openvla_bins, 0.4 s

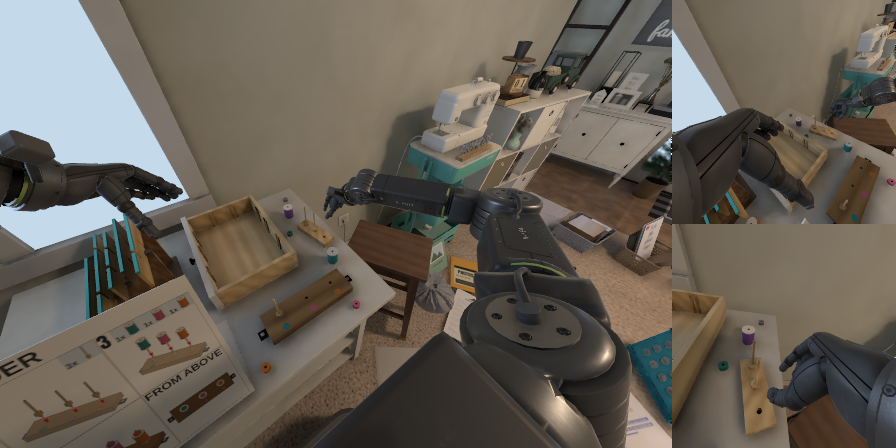R -30 -40 738, -44 70 56, -18 -68 71, 15, tips 13 20 104, 13 59 106, 5 37 62, -8 33 56, -18 33 50. L -270 -23 357, 49 56 67, 18 68 -71, 81, tips 13 10 103, 18 -89 104, 3 -90 105, -11 -90 102, -24 -88 86. Base. Head -34 44. Camera 605, 0 -72 -70

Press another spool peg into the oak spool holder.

128 122 133 128 130 131 48 128 128 128 128 128 128 128 128 128 128 128 128 128 128 128 128 128 128 128 128 128 255 128 128 128 128 128 128 128 128 128 128 128 128 128 128 128 128 128 128 128 128
